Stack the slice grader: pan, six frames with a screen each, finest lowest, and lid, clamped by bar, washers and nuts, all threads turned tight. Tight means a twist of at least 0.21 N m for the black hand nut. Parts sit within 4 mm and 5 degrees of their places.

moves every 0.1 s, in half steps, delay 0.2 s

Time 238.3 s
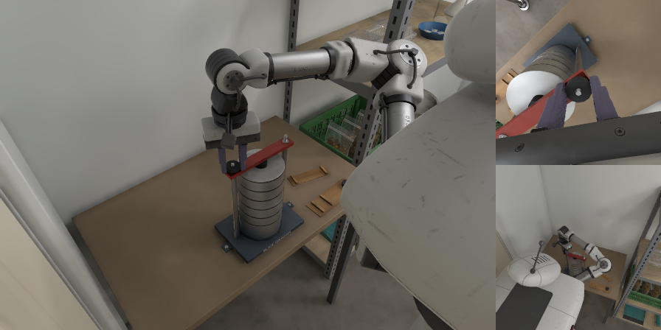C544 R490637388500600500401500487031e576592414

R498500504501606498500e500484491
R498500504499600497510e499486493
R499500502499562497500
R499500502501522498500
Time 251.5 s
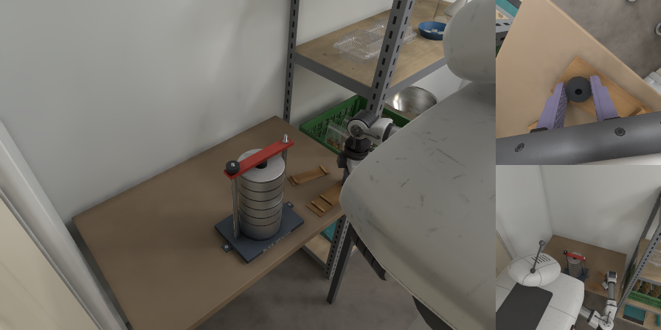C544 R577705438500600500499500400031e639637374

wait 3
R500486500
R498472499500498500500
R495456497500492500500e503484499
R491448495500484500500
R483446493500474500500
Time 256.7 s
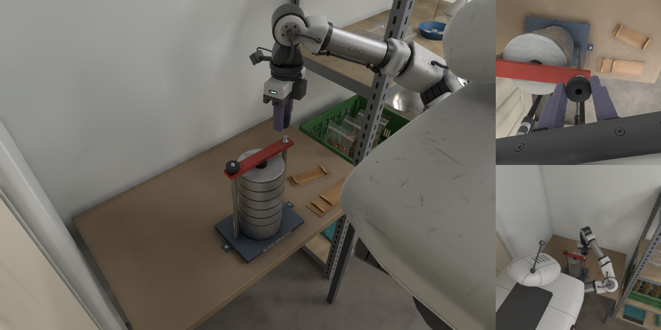C544 R520628415500600500552500585031e604600406

R504520497e509496491
R500516500e504502497
R500516500
R500518500
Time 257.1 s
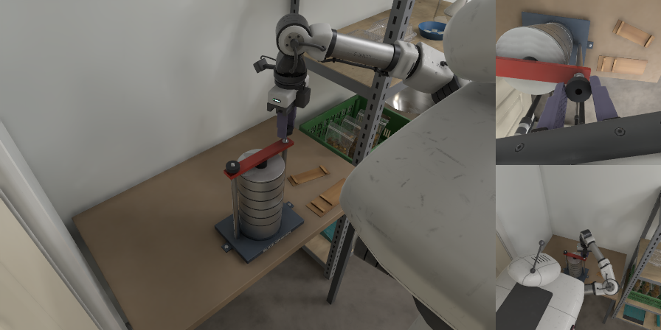C544 R521632414500600500553500585031e608598403

R502518501
R500514500
R500508500
hold
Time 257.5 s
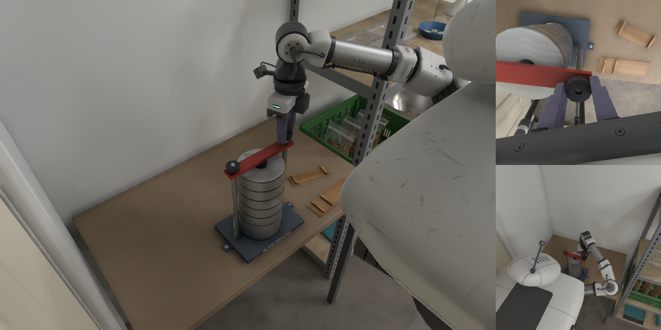C544 R521636414500600500552500585031e608600403

hold
R500504500501542498500
R500504500501586498500
R500504500498606499500
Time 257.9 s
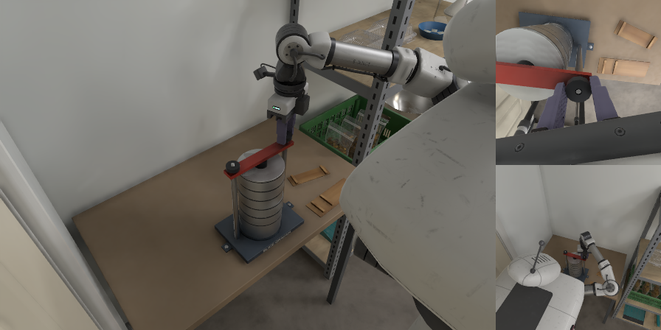C544 R521637414500600500553500585031e608600403

R500504500499608497500e501470485
R500504500499606497500e500482491
R500504500499606497500e502494496
R498504499499608497500e500498500
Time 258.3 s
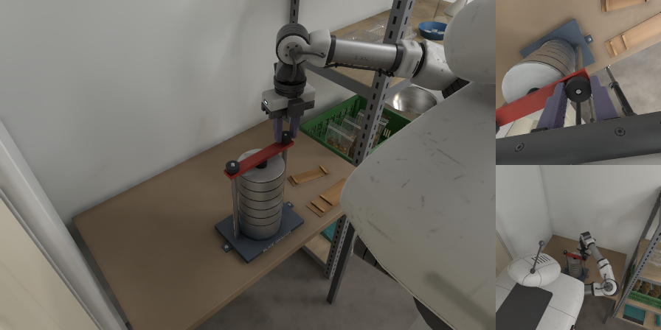C544 R521637414500600500595500531031e609593399

R498504499499608497500e499494497
R498504499499606497500e499500502
R498504499499606497500e498510508
R498504499498606499500e499502502
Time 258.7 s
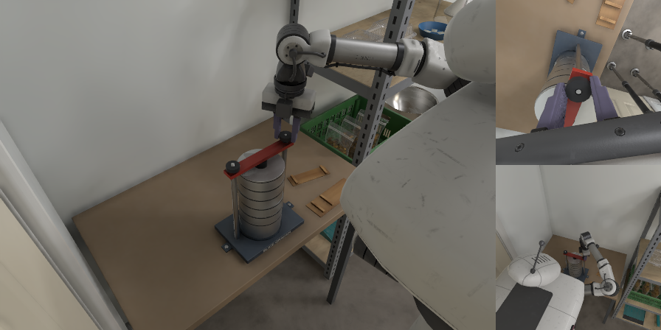C544 R522637414500600500589500455031e609591398

R498504499498608499500e499502502
R497504501498608499500e497498501
R497504501498606499500e497500501
R497504501498606499500e496502503
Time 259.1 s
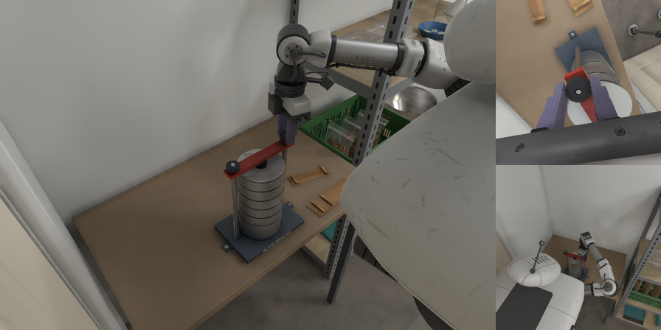C544 R522637414500600500532500405031e610592398

R497504501498608499500e498496499
R497504501498608499500e496500503
R497504501498608499500e498512508
R497504501498606499500e498504504
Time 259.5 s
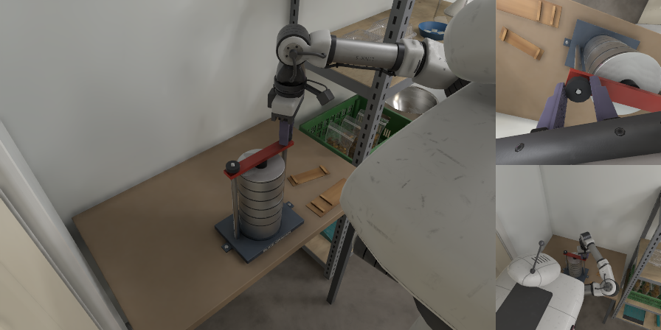C544 R522637413500600500455500411031e610591398

R496504503500606500500e496502503
R498504504501608498500e498498499
R498504504501608498500e497500501
R499504502499608497500e499500502
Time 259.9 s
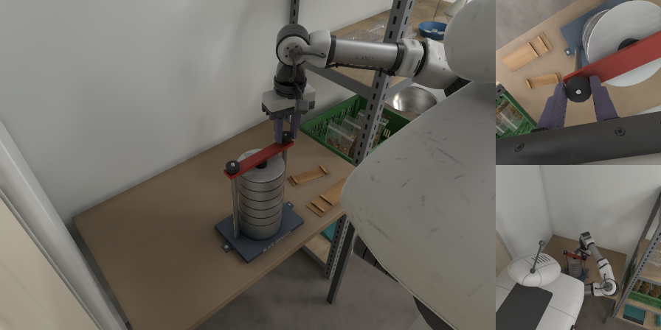C544 R522637413500600500409500459031e609592398

R499504502499606497500e498494499
R499504502499606497500e497498501
R499504502499608497500e498496499
R499504502499608497500e497496501
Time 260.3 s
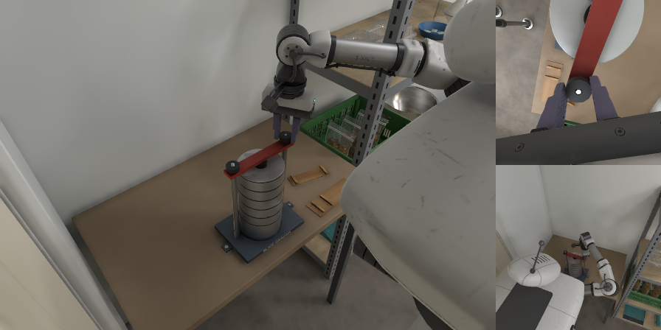C544 R521637413499600500410499545031e610591398

R501504503499600497510
R501504503499564497500e499480490
hold
R500504500498504499500
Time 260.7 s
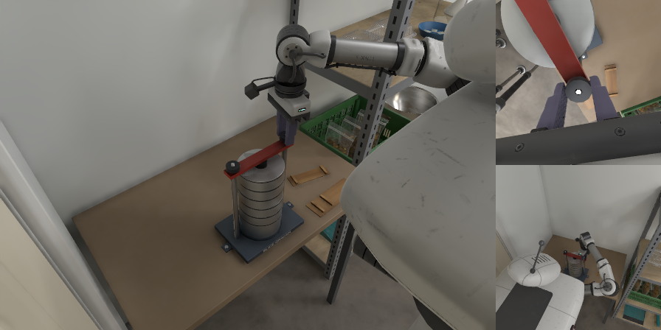C544 R521637413499600501466499594031e610589397

R500502500498494499500
R500500500500456500500
R500500500500416500500
R500500500500398500500
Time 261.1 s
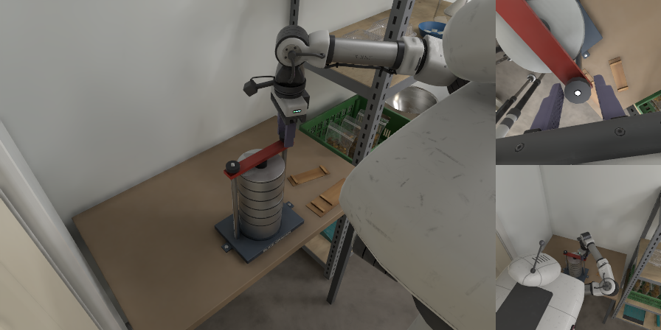C544 R521638414500600500475500597041e609589397

R500498500500396500500
R500498500499394502500e497528514
R500500500501394503500e499514506
R500500500502396501500e499502502
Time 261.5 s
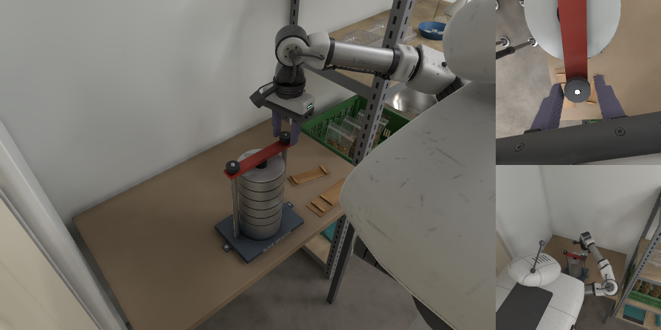C544 R522637414501600500419500559041e608598402

R500500500500394500500e498494499
R500500500500394500500e499502502
R500500500499394502500e501508503
R500500500499394502500e501508503
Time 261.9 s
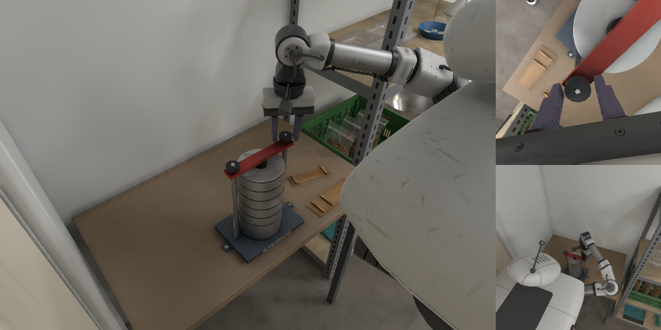C544 R521637414500600500401500485041e608599403

R500498500499396502500e501496498
R500498500502396501500e500500500
R500500500502394501500e501498498
R500500500499394502500e502496496
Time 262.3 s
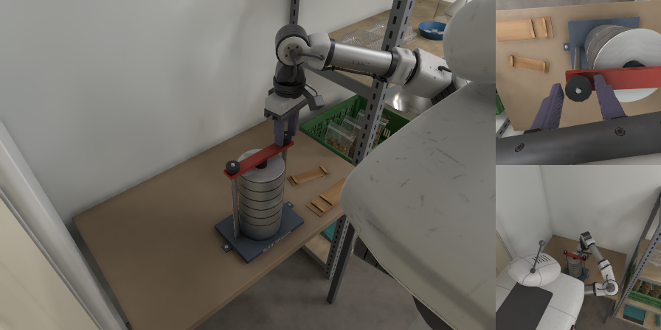C544 R521637414500600500441500419041e608600403

R500500500499394502500e500502500
R500500500500394500500e500498500
R500500500500394500500e499500502
R500498500499396502500e500500500
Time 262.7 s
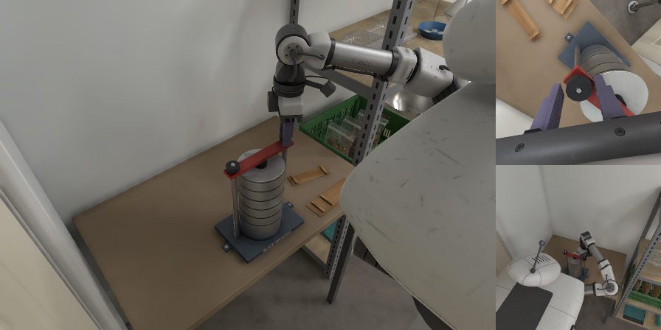C544 R521637414500600500515500401041e608600403

R500500500499396502500e501498498
R500500500502394501500e500500500
R500500500502394501500e501496498
R500498500499394502500e500500500
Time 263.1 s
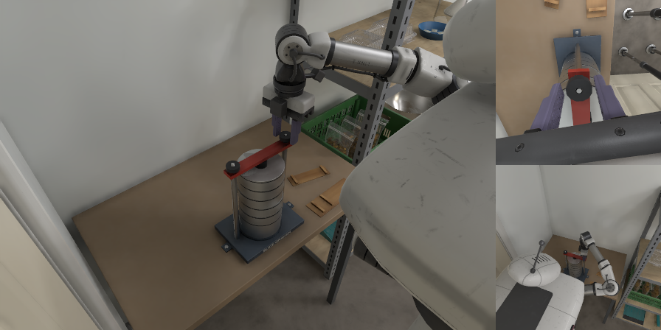C544 R521637414500600500580500441041e608600403

R500498500499394502500e500500500
R500500500500394500500e498496499
R500500500500394500500e496502503
R500500500500394500500e499504502
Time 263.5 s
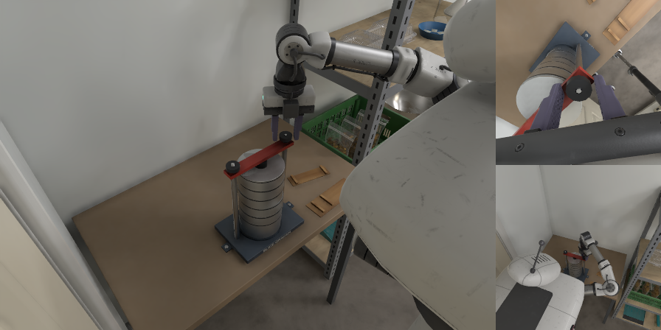C544 R521636414500600500599500515041e608600403

R500500500499402502500e499504502
R500500500500438500500
hold
R500500500
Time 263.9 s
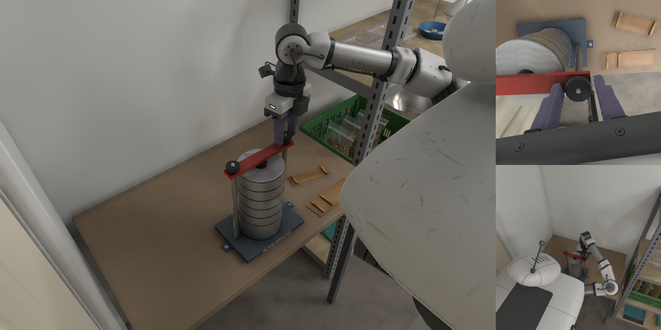C544 R521637414500600500560500580041e608600403

R500500500500500500460
hold
hold
hold
hold
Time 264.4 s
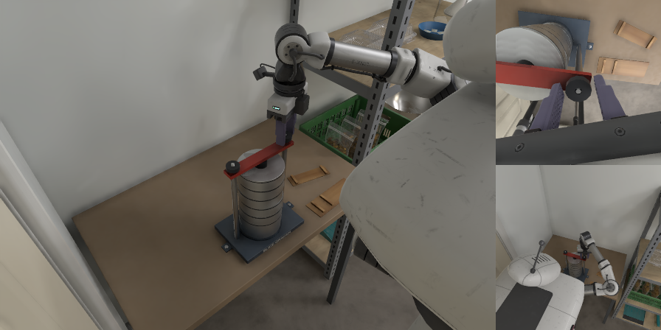C544 R521636414500600500552500585041e608601404

hold
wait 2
R500500500500544500500
R500500500500588500500
R500500500500606500500e508444468
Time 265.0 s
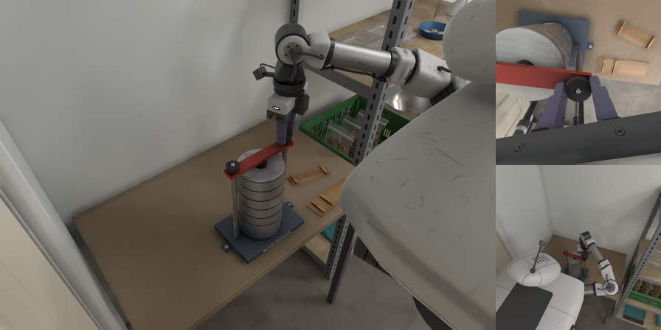C544 R521636414500600500552500585031e608601404

R500500500501606498500e503458477
R500500500501604498500e500476487
R500500500498604499500e498498499
R498500499498606499500e498496499
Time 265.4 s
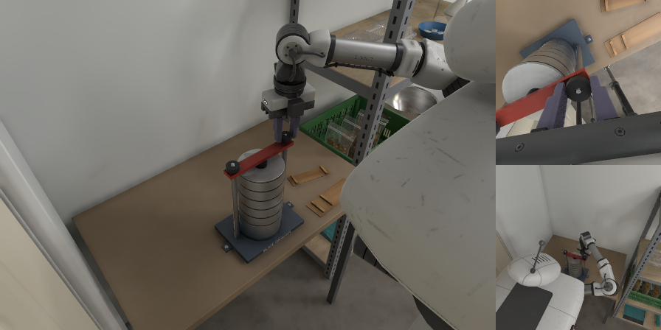C544 R521637414500600500595500531031e609592399

R498500499499606497500e497498501
R498500499499606497500e496508507
R498500499499606497500e498502504
R498500499498606499500e497496501
